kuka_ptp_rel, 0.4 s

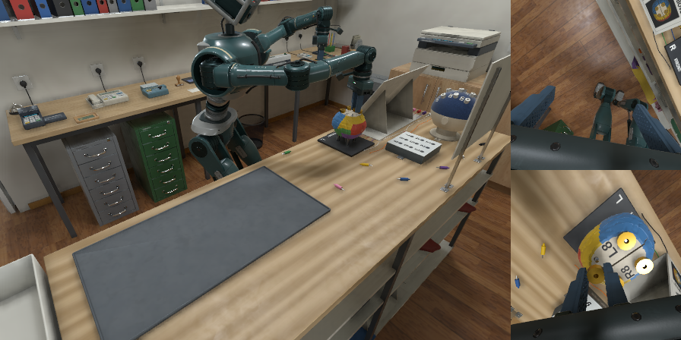R joints 92 2 -83 51 -94 97 -162, 572 -11 184, 1 -1 -100, -52 85 -1, 22. L joints 121 72 -97 114 -72 106 -125, 368 331 284, 0 0 -100, 19 -98 0, 110. Torso joints 369. Base. Camera 541 -1210 642, -27 79 -56, 95 31 -2

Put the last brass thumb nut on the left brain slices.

R: PTP_REL {A1 -0.77, A2 1.44, A3 -0.16, A4 3.42, A5 -0.11, A6 -0.39, A7 1.94}
R: GRIP(0.0)
